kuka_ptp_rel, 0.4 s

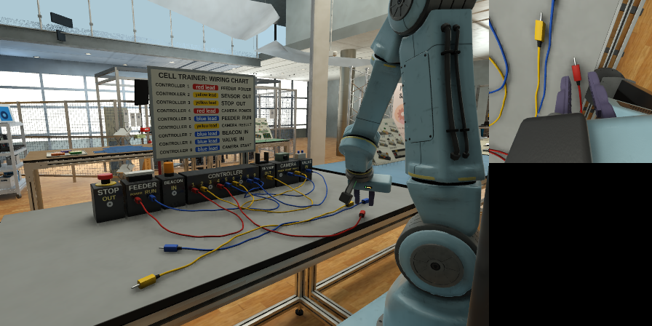R joints -17 3 -45 144 -57 20 79, 335 -198 51, 20 -41 -89, -90 -44 0, 25. Torso joints 457. Base. Camera -112 507 293, 81 -56 -17, -57 -82 -1

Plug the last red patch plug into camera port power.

PTP_REL {A1 0.01, A2 2.52, A3 -0.52, A4 0.40, A5 -0.99, A6 -2.89, A7 3.66}
